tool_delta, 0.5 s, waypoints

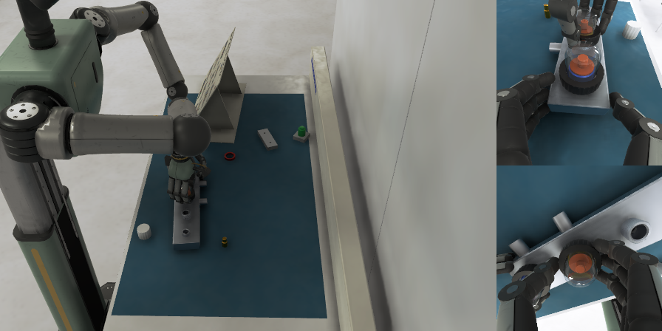R -214 1129 1165, 0 100 -1, -35 -1 -94, 51, tips 0 -34 145, 23 26 146, 0 35 147, -23 27 146. L -223 1160 1280, 9 50 -86, -100 1 -10, 76, tips 0 48 145, 23 -39 147, 0 -46 147, -23 -46 147. Base. Camera 2095, -1 66 75, 100 1 0

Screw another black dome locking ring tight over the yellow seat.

R501499502500500626485t500510498i500496499m500490499r500496499 L500501500500500500485t500496500i500501500m500507500r500506500
